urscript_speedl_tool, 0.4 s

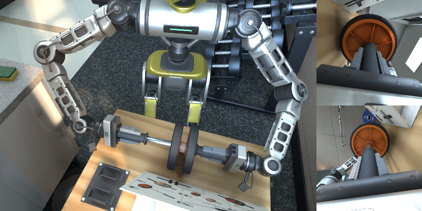R -66 664 393, 97 0 -24, -9 94 -34, 32. L 169 665 335, -97 0 24, 1 -100 2, 32. Base. Camera 763, 1 78 63, 100 -1 0

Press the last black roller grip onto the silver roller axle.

speedl(in_tool([0.002, -0.001, 0.166, 0.00, 0.00, 0.00]), a=5) # right
rq_move(255) # right
speedl(in_tool([0.000, 0.000, 0.000, 0.00, 0.00, 0.00]), a=5) # left
rq_move(204) # left
set_base([0.000, 0.000, 0.000])
